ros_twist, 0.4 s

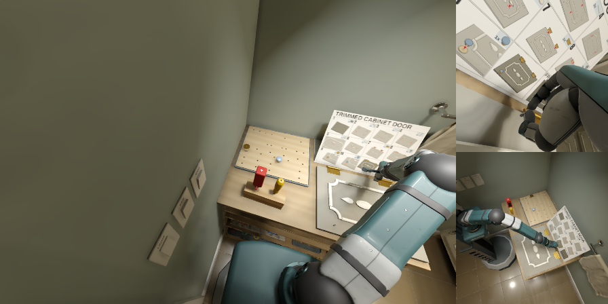R 642 -396 70, 2 -20 -98, 92 -39 10, 0, tips 18 35 106, 19 54 109, 7 44 63. Base. Camera 13 194 816, 60 18 -78, 28 -96 0

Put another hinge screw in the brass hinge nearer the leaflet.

twist: {linear: {x: 0.005, y: -0.113, z: -0.028}, angular: {x: 0.01, y: 0.01, z: -0.12}}
gripper: {position: 0.001}
thumb: {thumb_x: 0.000, thumb_y: 0.000, thumb_z: 0.000}
index: {index_x: 0.000, index_y: 0.000, index_z: 0.000}
middle: {middle_x: 0.000, middle_y: 0.000, middle_z: 0.000}
cmd_vel: {linear: {x: 0.000, y: 0.000}, angular: {z: 0.000}}
